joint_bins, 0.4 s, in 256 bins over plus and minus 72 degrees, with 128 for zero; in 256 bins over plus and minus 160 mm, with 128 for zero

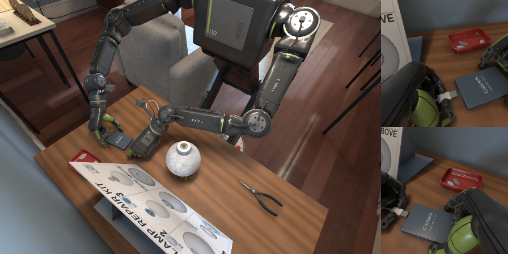R joints 51 50 -73 79 95 -28 12, 547 -196 14, -10 54 -84, 98 18 -1, 47, tips 16 4 125, 16 90 126, 7 43 73, -10 41 65, -21 39 59. L joints 49 10 -79 80 11 -57 103, 530 -97 0, 10 -48 -87, -98 -20 0, 4, tips 18 -33 107, 18 -59 108, 6 -45 63, -10 -43 56, -22 -42 51. Torso joints 405. Base. Camera 737 298 699, -50 -33 -80, -60 80 5

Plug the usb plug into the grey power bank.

128 128 128 128 128 128 128 59 128 126 127 128 129 127 128 128 125 128 128 124 129 129 125 127 127 128 128 126 125 130 1 128 128 128 128 128 128 128 128 128 128 128 128 128 128 128 128 128 128 128
